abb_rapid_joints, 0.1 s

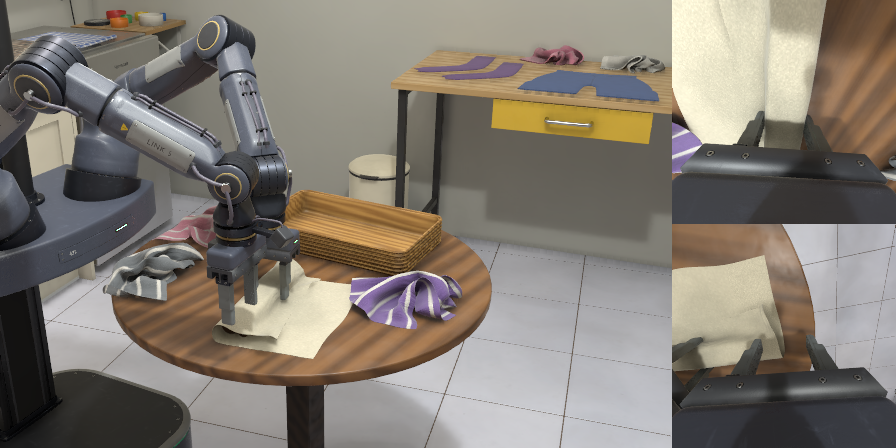R joints -6 56 1 67 -24 61 17, 599 -144 82, 0 0 -100, 6 -100 0, 63. L joints -10 64 12 75 -38 54 -41, 547 29 21, 0 0 -100, -99 -11 0, 53. Torso joints 440. Camera 1275 -1134 731, -42 82 -39, 89 45 0
T_ROB_R: MoveAbsJ [-6.2,56.3,1.5,67.3,-24.1,61.3,16.5], vmax, fine, tool0;
T_ROB_R: g_MoveTo 62.8;
T_ROB_L: MoveAbsJ [-10.5,63.9,12.1,75.4,-38.5,53.9,-41.0], vmax, fine, tool0;
T_ROB_L: g_MoveTo 52.7;
Set_torso [439.6];

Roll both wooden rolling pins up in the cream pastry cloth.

T_ROB_R: MoveAbsJ [-6.0,56.3,1.5,67.2,-24.0,61.3,16.3], vmax, fine, tool0;
T_ROB_L: MoveAbsJ [-10.8,63.1,11.9,77.5,-38.6,53.0,-40.0], vmax, fine, tool0;
T_ROB_L: g_MoveTo 50.1;
